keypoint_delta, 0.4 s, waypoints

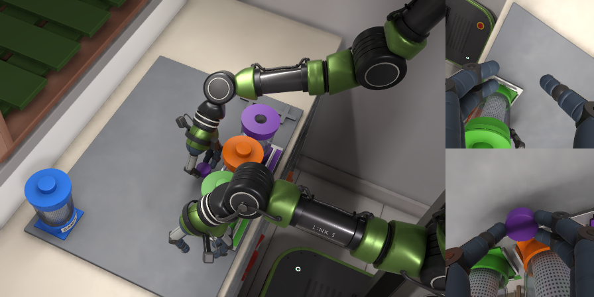R 41 1055 722, 8 99 -7, 63 0 78, 29, tips 0 -23 145, 12 23 147, -12 23 147. L 37 941 447, 0 100 0, -100 0 -3, 45, tips 0 32 145, 12 -31 147, -12 -31 147. Base. Camera 1918, 7 80 60, 100 -9 0

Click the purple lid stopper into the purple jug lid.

R502377501511500512491500488t500515495i500487496m500488496 L500500500505500500496500500t500500500i500500500m500500500 B500500500
